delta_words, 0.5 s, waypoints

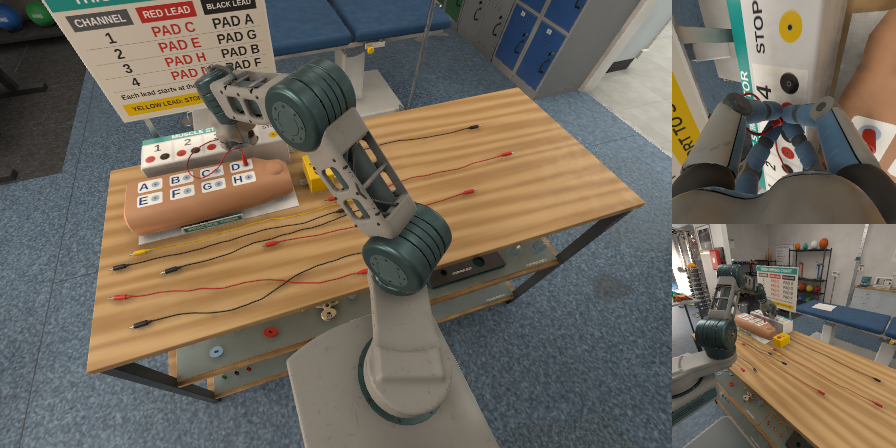R -271 583 693, -16 85 51, -49 38 -78, 7, tips 0 -16 155, 10 0 155, 0 10 155, -16 0 156. Base. Head -18 56. Camera 1526, 0 83 56, 100 0 0

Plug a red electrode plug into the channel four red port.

R down 3 away 2 tipaway 0 close 7t500513493i480500487m500479486r522499487 B500500500 E501500
